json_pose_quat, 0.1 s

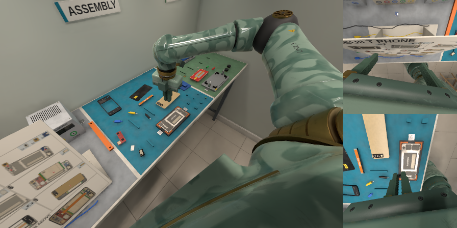R 480 -244 958, 2 0 -100, -87 -49 -1, 9. L 360 347 1099, 1 0 -100, 0 -100 0, 110. Base. Camera 145 -42 1328, 52 -35 -78, -55 -83 0
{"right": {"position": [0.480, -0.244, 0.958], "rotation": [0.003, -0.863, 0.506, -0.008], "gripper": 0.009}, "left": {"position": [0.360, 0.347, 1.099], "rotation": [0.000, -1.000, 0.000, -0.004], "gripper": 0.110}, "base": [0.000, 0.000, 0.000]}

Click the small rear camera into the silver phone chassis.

{"right": {"position": [0.458, -0.216, 0.923], "rotation": [0.007, -0.830, 0.557, -0.006], "gripper": 0.000}, "left": {"position": [0.361, 0.347, 1.099]}}
